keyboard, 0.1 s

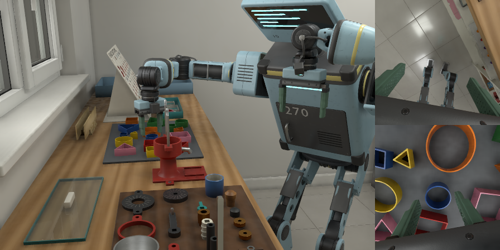R -145 425 1415, -1 100 0, 84 1 54, 60. L 325 277 1097, 0 100 0, -78 0 63, 110. Base. Camera 1328, -1 28 96, 100 2 0

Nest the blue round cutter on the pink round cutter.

R> f4
